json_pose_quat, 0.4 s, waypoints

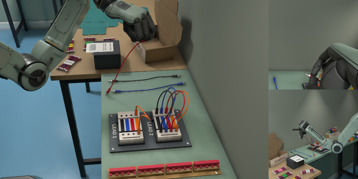R 628 252 197, 35 -20 -92, 69 -60 40, 0, tips 23 45 129, 26 65 131, 8 54 76, -13 51 68. Base. Camera 516 -525 633, 8 77 -64, 100 -9 1
{"arm": {"position": [0.628, 0.252, 0.197], "rotation": [0.167, 0.887, 0.412, 0.120], "gripper": 0.000, "thumb": [0.023, 0.045, 0.129], "index": [0.026, 0.065, 0.131], "middle": [0.008, 0.054, 0.076], "ring": [-0.013, 0.051, 0.068]}, "base": [0.000, 0.000, 0.000]}

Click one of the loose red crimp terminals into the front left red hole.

{"arm": {"position": [0.600, 0.268, 0.233], "rotation": [0.228, 0.771, 0.588, 0.084], "thumb": [0.024, 0.053, 0.124], "index": [0.026, 0.057, 0.127]}}
